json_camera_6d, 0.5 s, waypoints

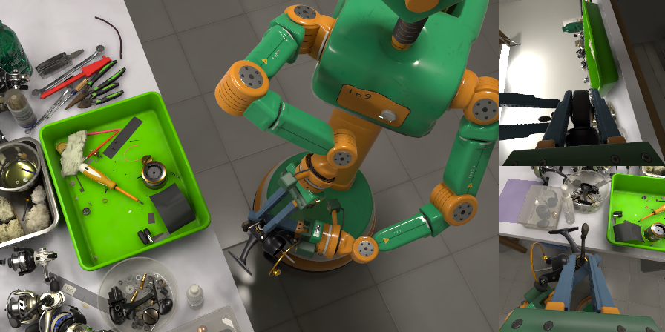R 32 106 1166, -56 59 58, -47 -80 37, 20. L 9 110 1215, -96 -26 8, -4 45 89, 32. Camera 1261, 6 -40 -92
{"right": {"position": [0.032, 0.106, 1.166], "rotation": [-0.686, 0.060, -0.725, -0.465, -0.802, 0.374], "gripper": 0.020}, "left": {"position": [0.009, 0.110, 1.215], "rotation": [0.264, -0.857, 0.444, -0.045, 0.448, 0.893], "gripper": 0.032}}

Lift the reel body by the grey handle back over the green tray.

{"right": {"position": [0.032, 0.105, 1.166], "rotation": [-0.682, 0.062, -0.729, -0.470, -0.801, 0.371], "gripper": 0.000}, "left": {"position": [0.009, 0.109, 1.214], "rotation": [0.260, -0.856, 0.447, -0.048, 0.451, 0.891], "gripper": 0.022}}
